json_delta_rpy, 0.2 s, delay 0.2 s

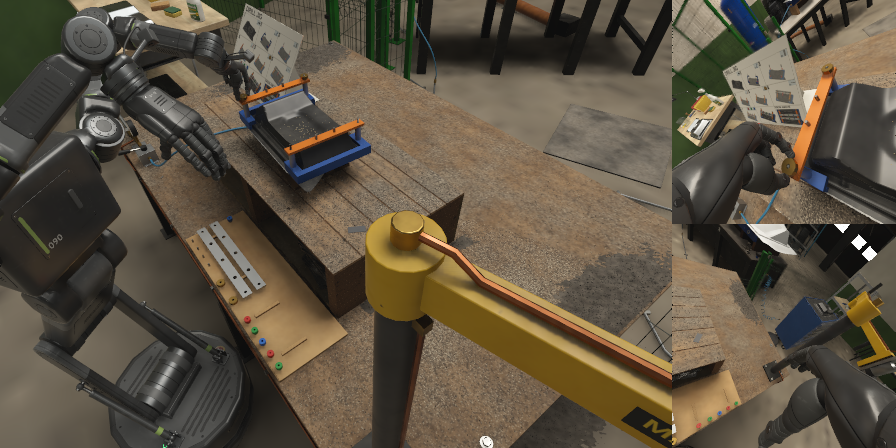R 429 71 639, 0 0 -100, 100 0 0, 96, tips 15 -12 123, 21 106 124, 4 106 125, -13 107 122, -28 104 102. L 151 659 398, 1 1 -100, 19 -98 -1, 4, tips 4 -34 125, 27 -62 126, 6 -44 75, -9 -41 67, -21 -40 61. Base. Camera 885 -399 1090, -27 63 -73, 94 33 -5

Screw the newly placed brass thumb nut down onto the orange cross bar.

{"left": {"grip": 0.06, "thumb": {"thumb_x": -1.4, "thumb_y": 3.8, "thumb_z": 0.1}, "index": {"index_x": 1.4, "index_y": -3.3, "index_z": 0.1}}}
